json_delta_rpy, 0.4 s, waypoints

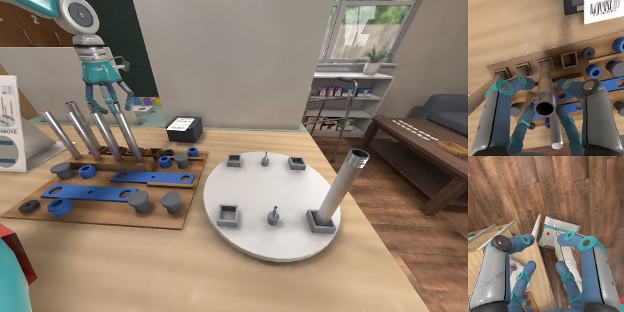R 299 -401 1141, 0 0 -100, -87 49 0, 46, tips 0 -30 123, 30 0 123, 0 30 123, -30 0 123. L 363 607 962, 0 1 -100, 86 -52 -1, 46, tips 0 29 122, 30 0 123, 0 -30 123, -30 0 123. Base. Head 32 36. Camera 150 46 1129, 69 43 -59, 53 -85 0

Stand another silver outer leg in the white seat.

{"right": {"position": {"x": -0.1, "y": -0.1, "z": 0.0}, "thumb": {"thumb_x": 0.0, "thumb_y": -0.1, "thumb_z": 0.0}, "index": {"index_x": 0.5, "index_y": 0.0, "index_z": 0.4}, "middle": {"middle_x": 0.0, "middle_y": 0.5, "middle_z": 0.4}, "ring": {"ring_x": -0.4, "ring_y": 0.0, "ring_z": 0.1}}, "left": {"position": {"x": 0.1, "y": 0.4, "z": -18.0}, "thumb": {"thumb_x": 0.0, "thumb_y": 0.1, "thumb_z": 0.0}, "index": {"index_x": 0.3, "index_y": 0.0, "index_z": 0.1}, "middle": {"middle_x": 0.0, "middle_y": -0.3, "middle_z": 0.0}, "ring": {"ring_x": -0.3, "ring_y": 0.0, "ring_z": 0.1}}}
